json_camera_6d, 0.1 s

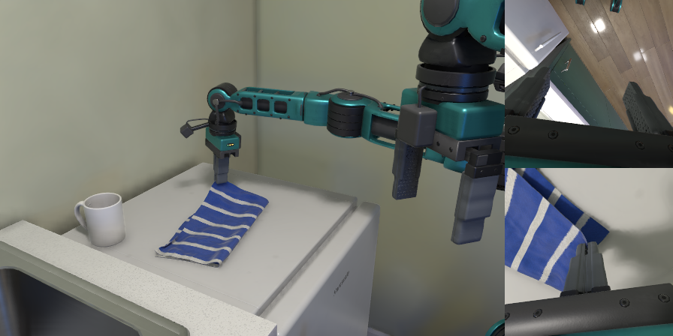R -80 24 1119, -6 91 42, -47 -39 79, 2. L 197 43 479, 1 93 38, 28 36 -89, 94. Camera 511, -1 -93 -38
{"right": {"position": [-0.080, 0.024, 1.119], "rotation": [-0.882, 0.150, -0.448, -0.468, -0.394, 0.791], "gripper": 0.002}, "left": {"position": [0.197, 0.043, 0.479], "rotation": [0.961, -0.116, 0.252, 0.277, 0.358, -0.892], "gripper": 0.094}}

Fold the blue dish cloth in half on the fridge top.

{"right": {"position": [-0.082, 0.025, 1.121], "rotation": [-0.882, 0.148, -0.448, -0.468, -0.399, 0.789], "gripper": 0.000}, "left": {"position": [0.197, 0.043, 0.479], "rotation": [0.961, -0.117, 0.252, 0.277, 0.358, -0.892], "gripper": 0.094}}
